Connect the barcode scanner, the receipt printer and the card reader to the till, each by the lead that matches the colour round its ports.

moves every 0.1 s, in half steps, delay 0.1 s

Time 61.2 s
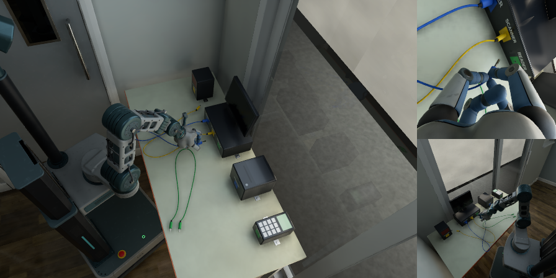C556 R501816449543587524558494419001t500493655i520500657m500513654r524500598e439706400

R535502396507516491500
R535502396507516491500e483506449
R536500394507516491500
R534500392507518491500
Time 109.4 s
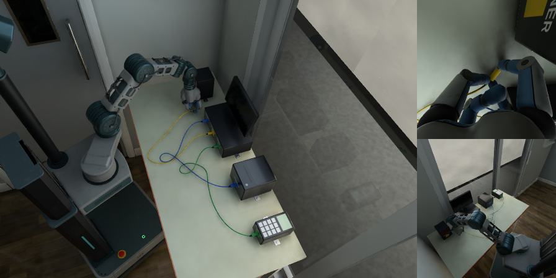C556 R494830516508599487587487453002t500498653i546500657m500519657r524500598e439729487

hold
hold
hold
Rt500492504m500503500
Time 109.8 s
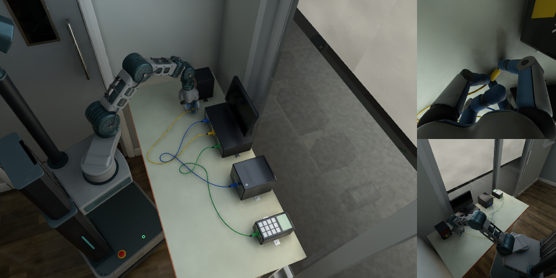C556 R492830516508599487587487453002t500498653i546500657m500519657r524500598e438729487

Rt500496500
Rt500496500m500503500
Rt500496500
Rt500493502m500501500
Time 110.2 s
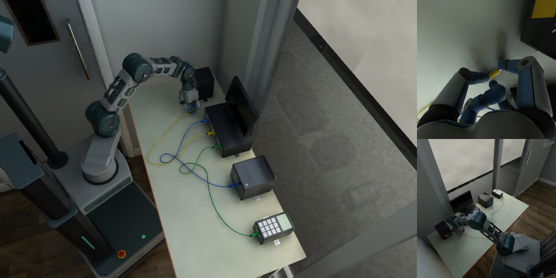C556 R492830516508599486587487453008t500494653i546500657m500522657r524500598e438729487

Rt500492502
Rt500492502m500499500
Rt500491502
Rt500494502
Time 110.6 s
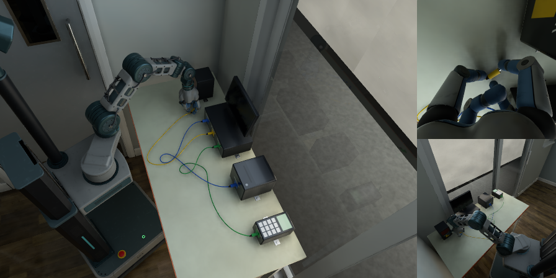C556 R492830516508599486587487453018t500485655i546500657m500522657r524500598e438729487

hold
hold
R500486500502502502500
R502474498504504504500
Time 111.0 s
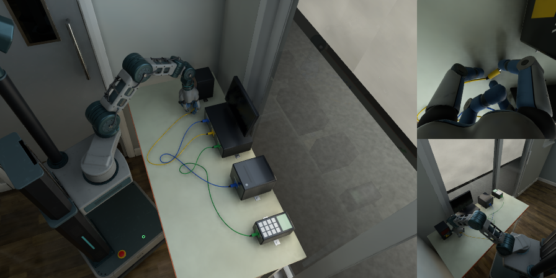C556 R492830516508599486587487453023t500479657i546500657m500521657r524500598e438729487

R503472494509506507500
R505480489511508511500m500501500
R507486489511508511500
R505492493509506509500
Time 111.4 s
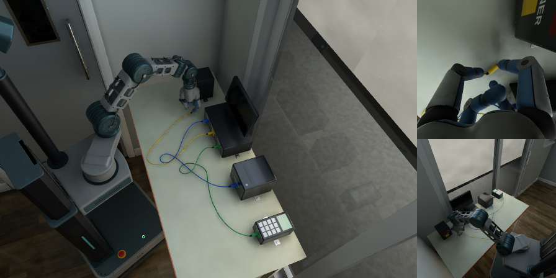C556 R492825515503600492585493448023t500479657i546500657m500521657r524500598e439726483

R502496496507504505500
hold
hold
hold
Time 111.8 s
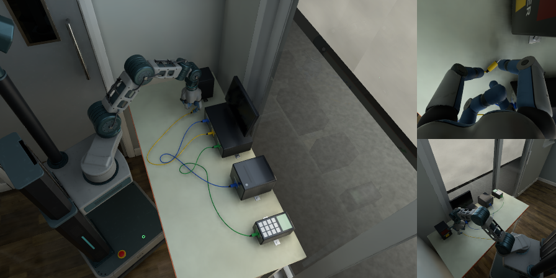C556 R493824514498600496584499446024t500479657i546500657m500522657r524500598e441725481

R502510502500496502500e502512504
R502520502500492502500
R500524500500494500500
R500520500
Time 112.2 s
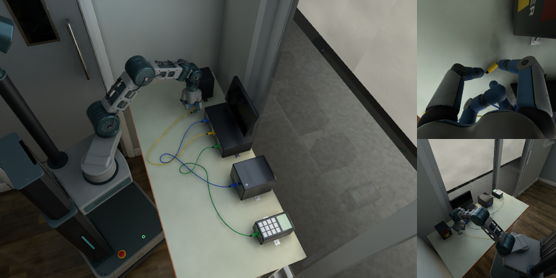C556 R493826514497600496585500448024t500479657i546500657m500522657r524500598e442727481

R500518500
R502516500
hold
R500502500i499500501
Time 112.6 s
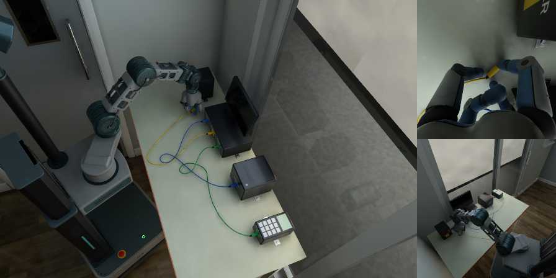C556 R493830514498600496586500449024t500479657i546500657m500522657r524500598e443728482

Ri498500501
Ri497500501
hold
R500502498
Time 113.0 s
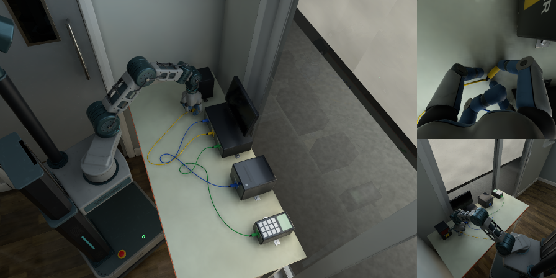C556 R493830514498600497586500449024t500479657i545500658m500522657r524500598e443728482

Rt500504501i500500499m500497500
Rt500505500i502500499m500493497
Rt500506499i503500499m500493497
Rt500508497i504500499m500493496
